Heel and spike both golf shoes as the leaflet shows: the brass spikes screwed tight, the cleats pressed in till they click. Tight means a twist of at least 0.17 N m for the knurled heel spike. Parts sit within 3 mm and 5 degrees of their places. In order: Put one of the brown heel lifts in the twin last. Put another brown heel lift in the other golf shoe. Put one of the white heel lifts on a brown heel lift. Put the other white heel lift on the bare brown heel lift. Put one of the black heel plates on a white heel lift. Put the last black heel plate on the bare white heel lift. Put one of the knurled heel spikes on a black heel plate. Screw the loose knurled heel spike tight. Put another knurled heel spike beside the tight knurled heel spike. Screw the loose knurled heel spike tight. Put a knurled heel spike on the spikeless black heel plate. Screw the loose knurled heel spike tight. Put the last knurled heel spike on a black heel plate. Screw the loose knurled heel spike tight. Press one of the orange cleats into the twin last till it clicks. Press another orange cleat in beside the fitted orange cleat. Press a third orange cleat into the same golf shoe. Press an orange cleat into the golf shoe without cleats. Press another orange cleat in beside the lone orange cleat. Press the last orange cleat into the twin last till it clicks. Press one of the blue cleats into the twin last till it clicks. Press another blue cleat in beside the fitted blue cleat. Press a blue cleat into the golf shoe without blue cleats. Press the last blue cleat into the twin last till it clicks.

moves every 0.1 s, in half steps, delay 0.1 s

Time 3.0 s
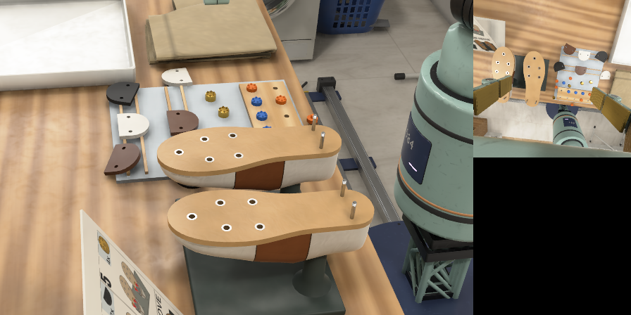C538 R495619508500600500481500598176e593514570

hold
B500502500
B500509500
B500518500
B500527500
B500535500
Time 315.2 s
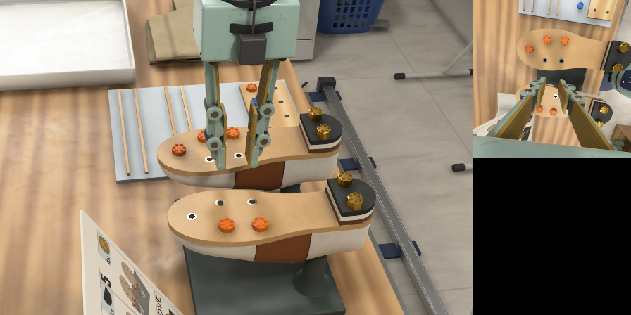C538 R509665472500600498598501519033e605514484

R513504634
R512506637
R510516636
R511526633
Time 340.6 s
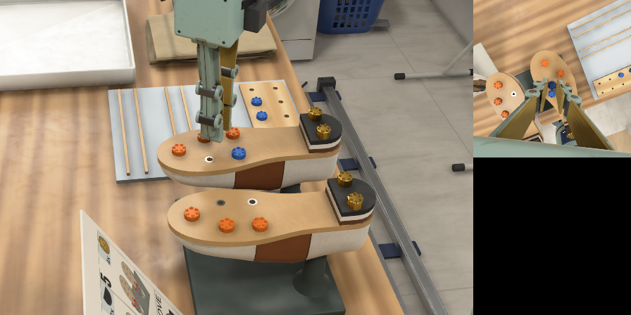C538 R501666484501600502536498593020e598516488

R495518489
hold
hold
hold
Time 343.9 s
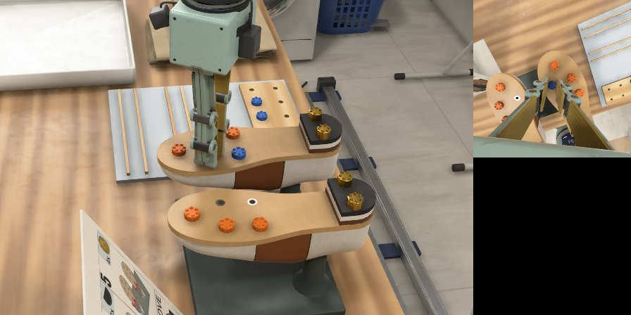C538 R499674480500600500533500594020e593518487

hold
hold
hold
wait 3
R503470510
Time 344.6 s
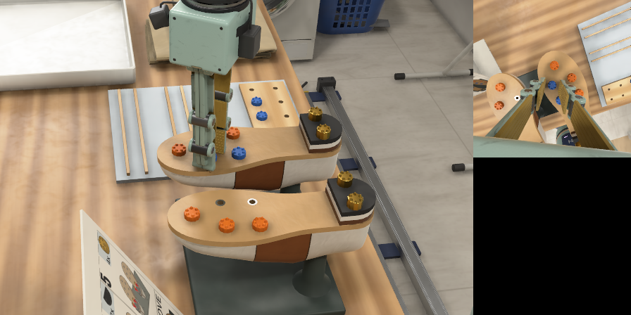C538 R499674480500600500533500594033e593518487

R509444527
R521448565
R528480600
R535504623
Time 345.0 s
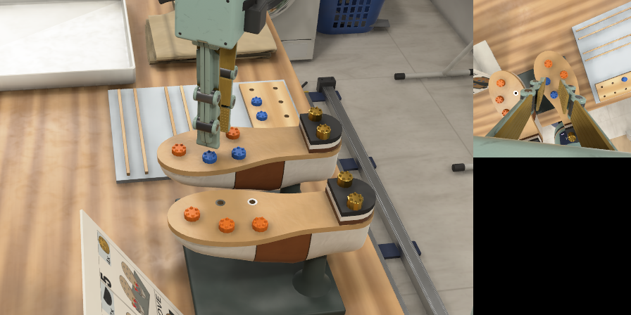C538 R501665486499600500533500595033e600516490

R538514626
R537536623
R534556617
R534566613
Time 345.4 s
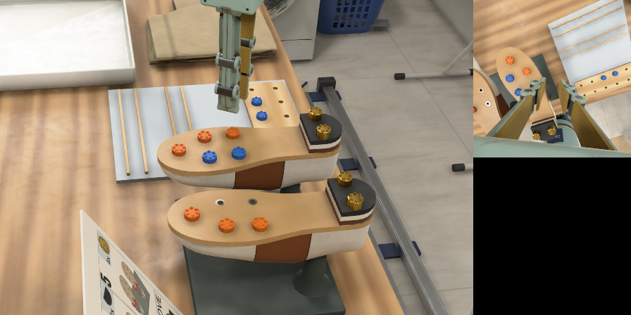C538 R508668511499600498533503594033e603515500

R534566613
R534568613
R533570611
R533564606
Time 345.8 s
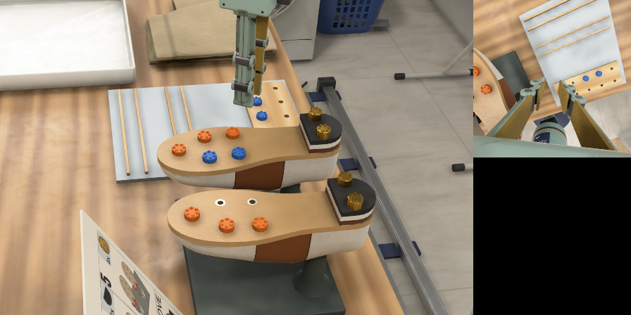C538 R515682534500600497533503594033e598518511

R529560599
R526556583
R521552568
R513542545
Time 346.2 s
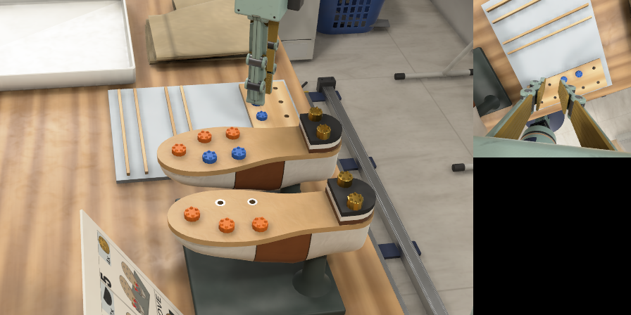C538 R521695555500600497533503594033e592522523

R509534527
R503520510
hold
hold
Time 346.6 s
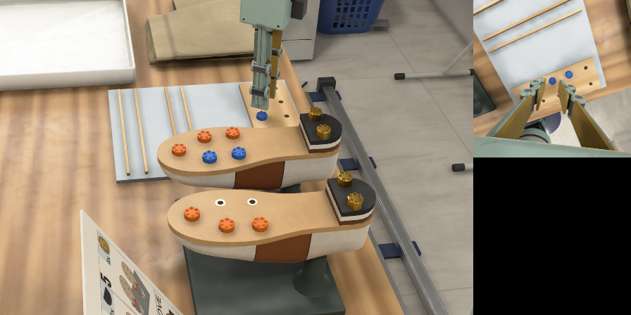C538 R523702561500600498533502594033e588525528

R500500500
R500504500
R500514500
R500524500
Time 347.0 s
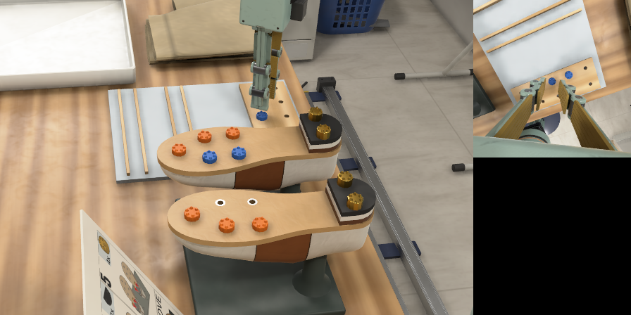C538 R523702561500600500533500594033e588525528

R500532500
R500530500
R500526500
R500518500
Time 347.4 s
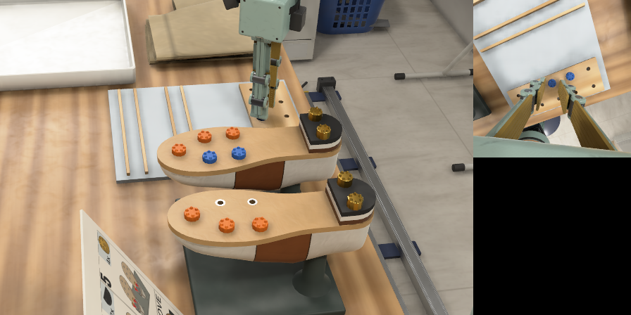C538 R523708561500600500533500594033e584527530

R500510500
R500506500
hold
hold
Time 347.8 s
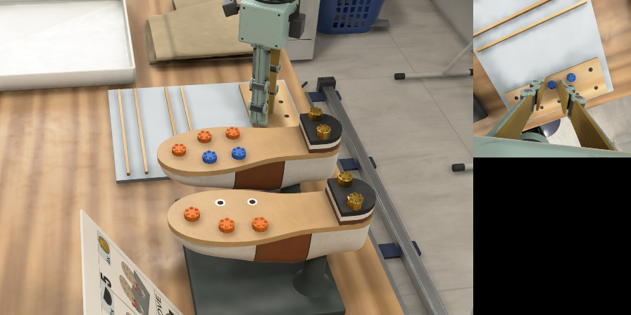C538 R523711561500600500533500594033e582529531

hold
R500500500500500500476
hold
hold
hold
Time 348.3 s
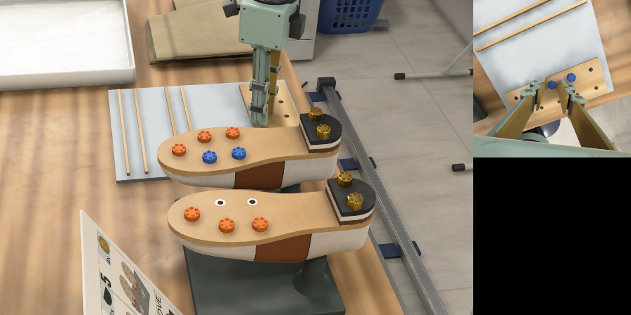C538 R523711561500600500533500594028e582529531

hold
hold
hold
hold
R498472496
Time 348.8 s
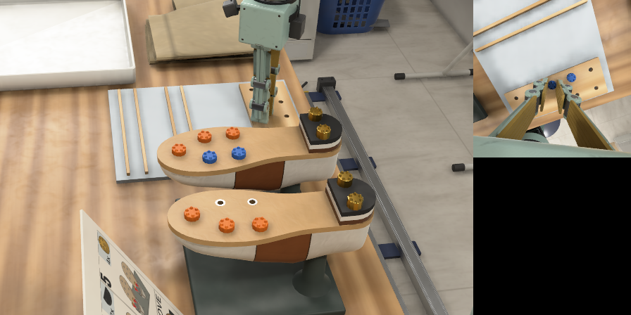C538 R523711561500600500533500594020e582529531

R498442487
R497420459
R494422429
R493426405
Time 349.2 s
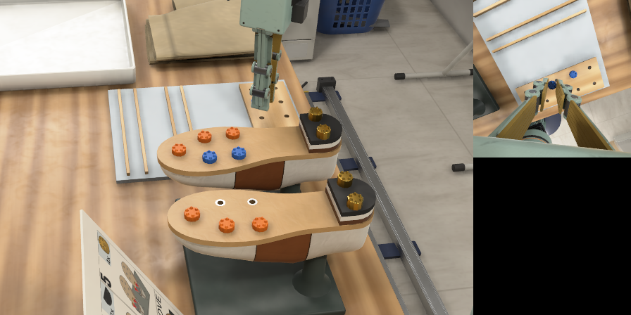C538 R522699556499600500533500594020e589524525

R494428394
R492432390
R491432388
R491432388
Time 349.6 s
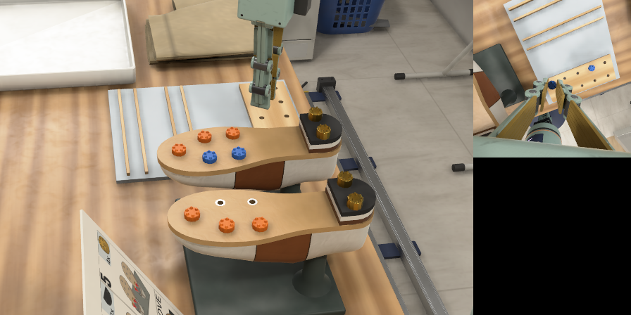C538 R521684534499600502533498594020e600517510

R493434387
R492438386
R490448382
R490464377
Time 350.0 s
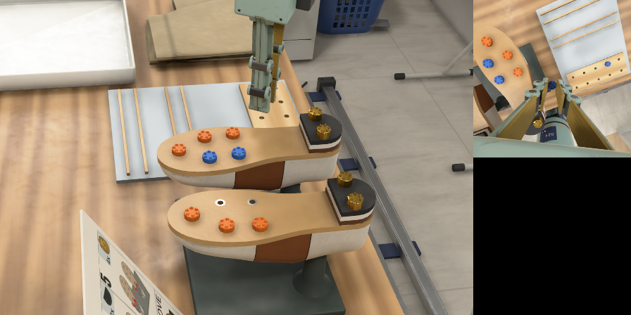C538 R519671511499600503533498594020e610512499

R489478371
R491494370
R491502370
R491504375
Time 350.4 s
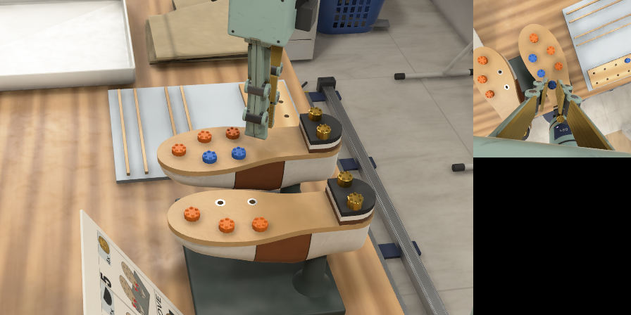C538 R517666486500600503533497594020e612511490

R491504384
R493504401
R496508419
R497516445
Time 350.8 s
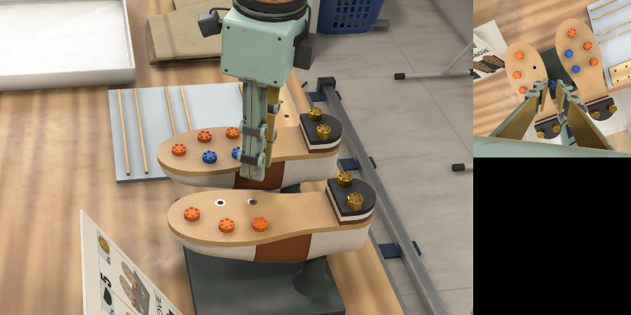C538 R515667463500600502533498594020e609513482

R496520466
R497516486
R500506496
hold
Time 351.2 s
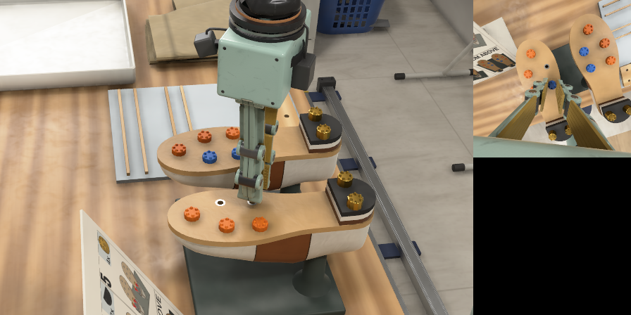C538 R515670457500600500533500594020e606514479

hold
hold
R500502500
R498506501
R498510501
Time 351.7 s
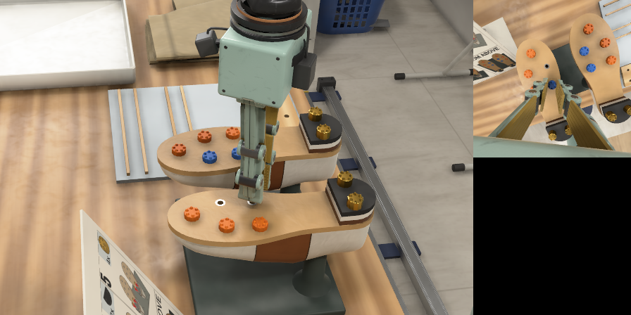C538 R515670457500600500533500594020e606514480

R500512500
R502510499
R500510500
R500512500
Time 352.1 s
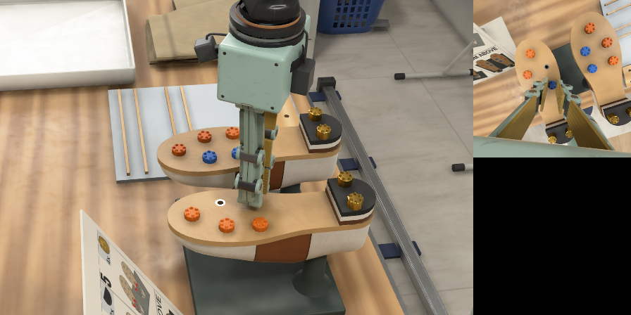C538 R515672457500600500533500594020e605514479

R500512500
R500512500
R500514500
R500518500
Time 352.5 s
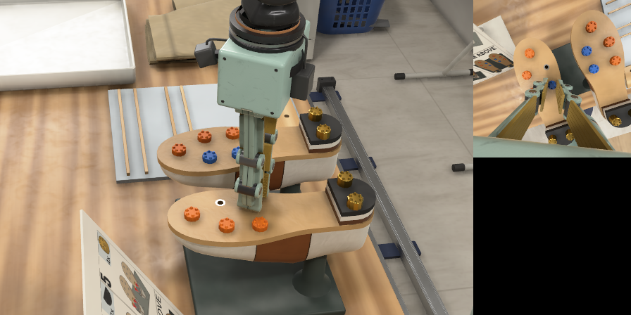C538 R515674457500600500533500594020e604515479

R500520500
hold
hold
R501516502
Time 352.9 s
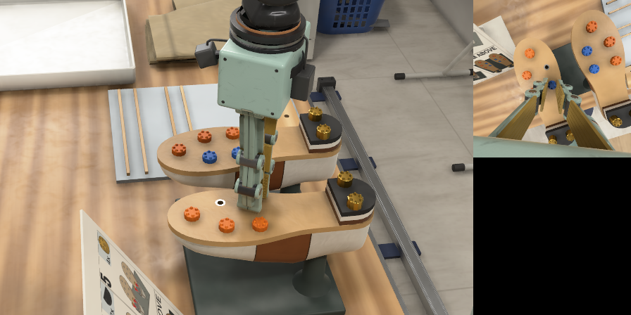C538 R515674457500600499533501594020e604515479

R500512500
R500508500
R500502500
R501498502
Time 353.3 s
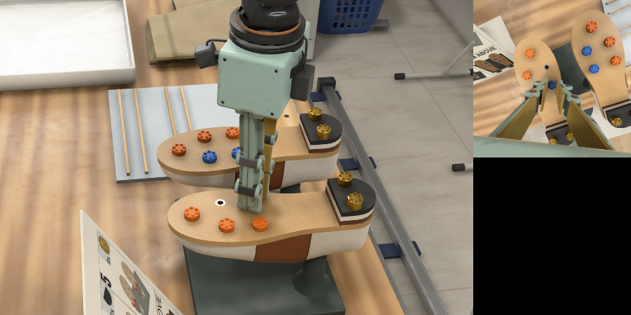C538 R515674457500600500533500594020e604515479

R501494502
hold
hold
R500500500500500500500
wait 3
R500500500500500500513
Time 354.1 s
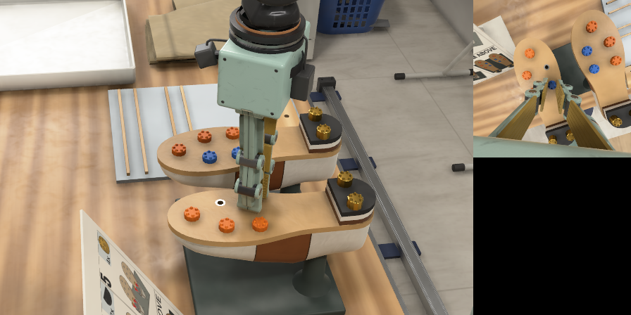C538 R515674457500600499533500594020e604515479

hold
hold
hold
hold
hold
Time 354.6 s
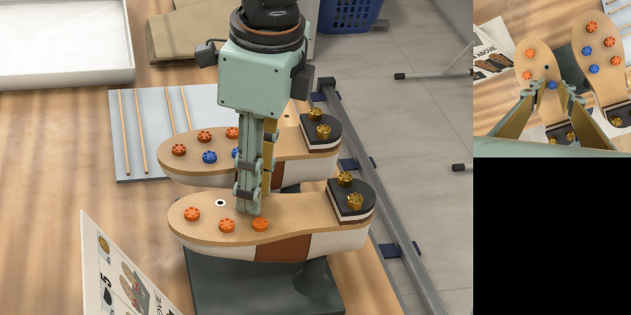C538 R515674457500600499533500594033e604515479

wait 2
R500470509
R496446522
R490448561
R480476595
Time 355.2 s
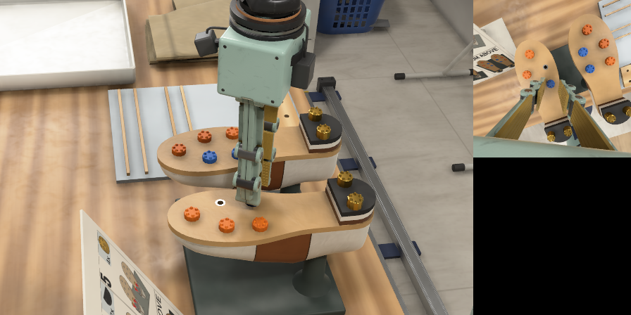C538 R515668459500600499533501594033e607513480

R478496618
R477502623
R478506625
R478506627
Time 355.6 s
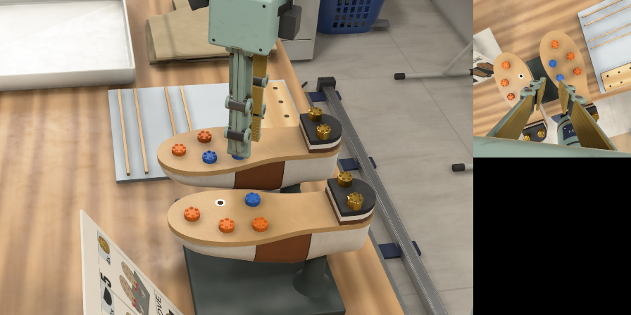C538 R511665481500600498533502594033e607513489

R486510625
R493516624
R501532623
R503546619
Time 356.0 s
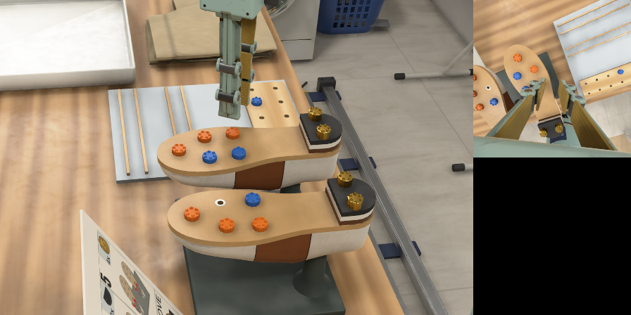C538 R508667506500600497533503594033e603514498

R509554616
R512554614
R519556614
R523556614
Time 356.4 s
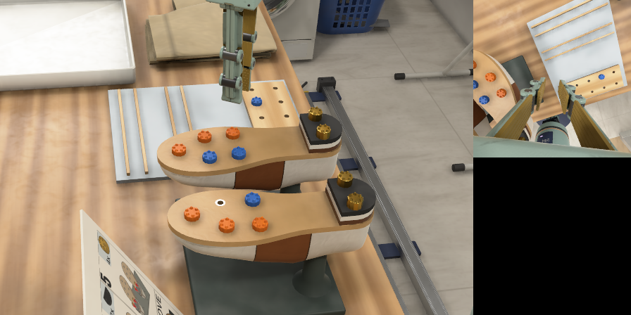C538 R509677530500600497533503594033e597518508

R529556613
R531554612
R532552605
R530548597
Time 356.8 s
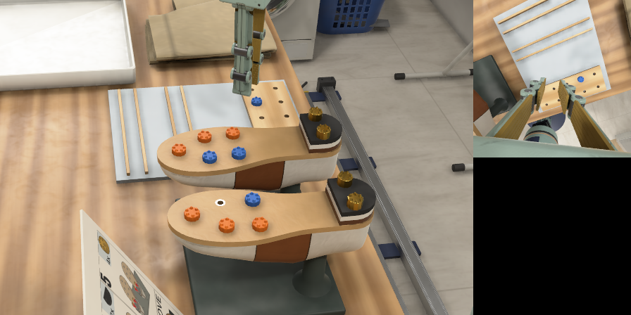C538 R514688553500600497533503594033e592522521

R525546581
R519542564
R512538543
R507530523
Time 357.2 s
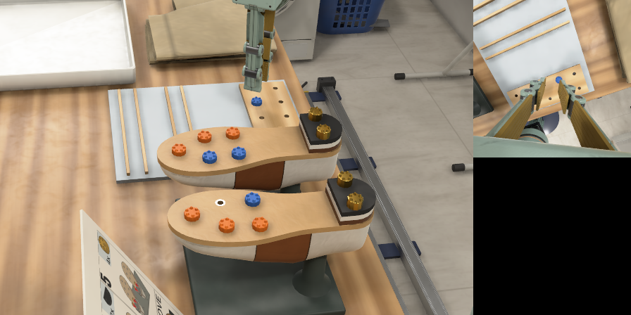C538 R520698570500600497533503594033e588526532

R503518510
R501508502504500500500
R500502500
hold
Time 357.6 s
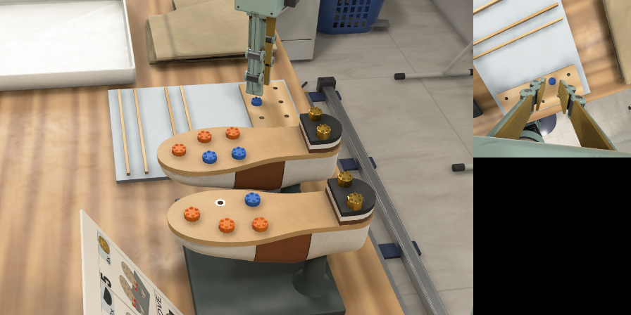C538 R521702573500600499533501594033e586528535

hold
R500512500
R502526499
R502534499
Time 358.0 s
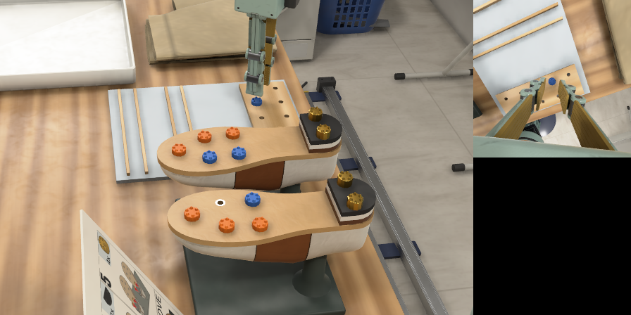C538 R521703573500600500533500594033e586528534

R502530499
R500524500
R500520500
R500510500
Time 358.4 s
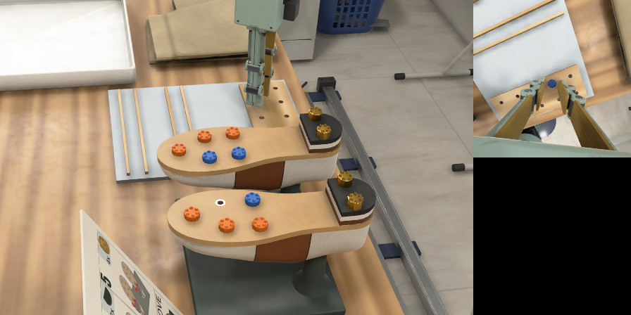C538 R521709573500600500533500594033e582531537

R500504500
hold
R500502500500500500476
hold
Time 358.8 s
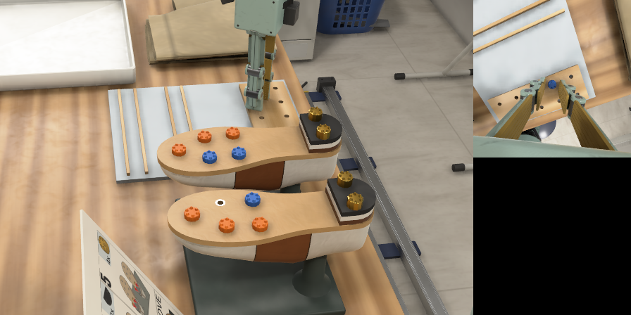C538 R521711573500600500533500594033e581531537

R498500501
hold
hold
hold
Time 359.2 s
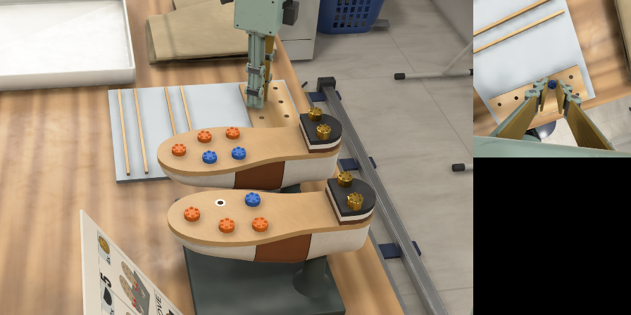C538 R521711573500600500533500594020e581531537

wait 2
R500472496
R497444486
R496424455
R489428425
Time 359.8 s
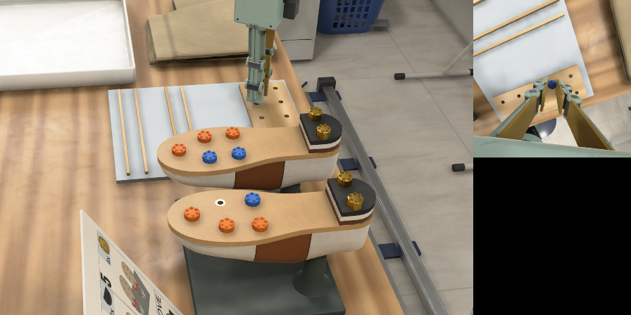C538 R521705572500600500533500594020e584529535

R486432400
R483436390
R483442385
R485442385
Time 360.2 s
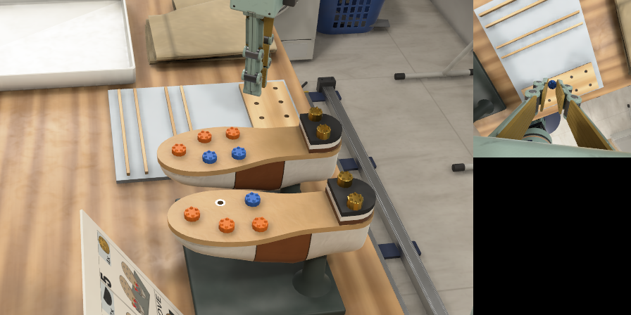C538 R518691554499600502533498594020e593521520

R484442383
R484442383
R482440384
R483442385
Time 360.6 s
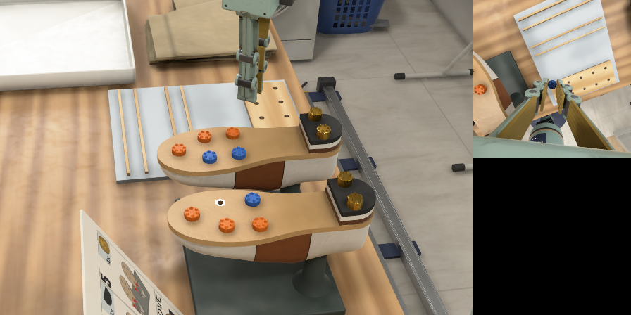C538 R514678530500600502533498594020e601516506

R482444384
R483452381
R482466375
R483482372
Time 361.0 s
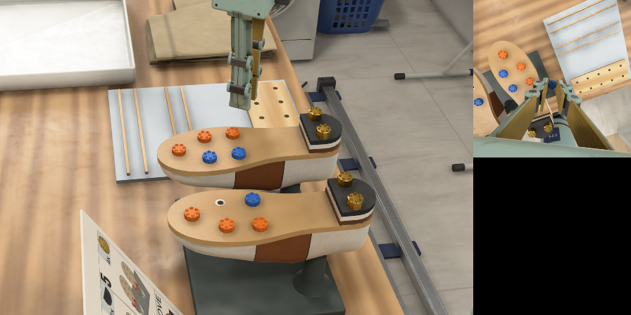C538 R511667507500600502533498594020e607513496

R480498371
R480506371
R483512377
R483512385
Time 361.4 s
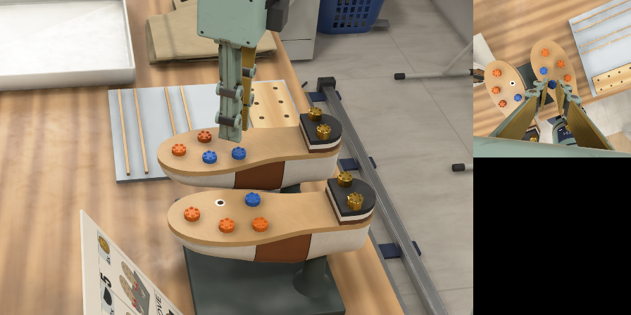C538 R507665481500600502533498594020e604514487

R485512402
R489514420
R493518445
R495522467
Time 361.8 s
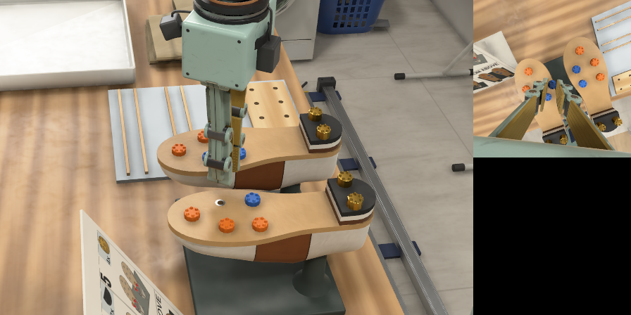C538 R504667460500600502533498594020e600516479

R497516486
hold
hold
hold
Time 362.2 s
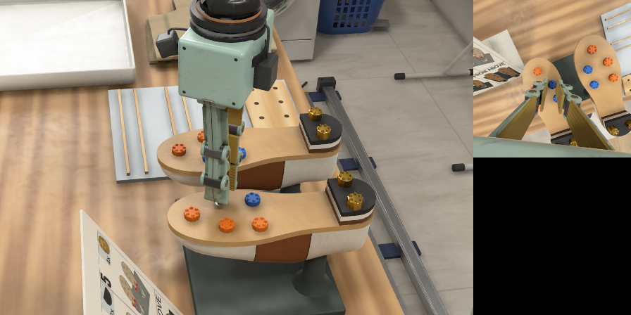C538 R504670456500600500533500594020e597517478

R500502500
R502504499
R502506499
R502508499
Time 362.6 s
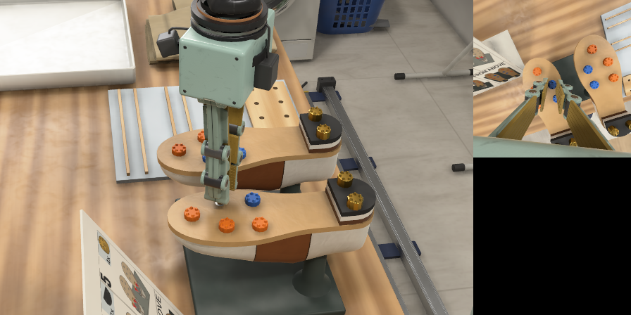C538 R504670456500600500533500594020e597517478

R500510500
R500512500
R500512500
R500512500
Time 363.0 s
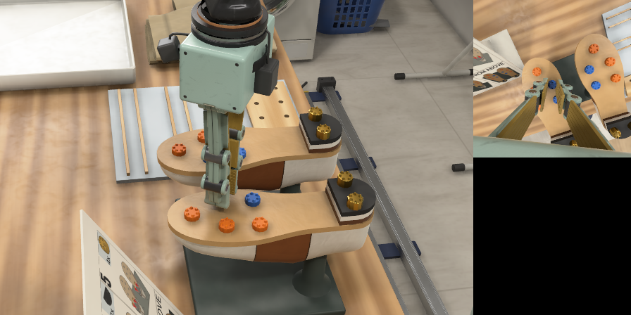C538 R504672456500600500533500594020e596517478

R500512500
R500512500
R500512500
R500516500
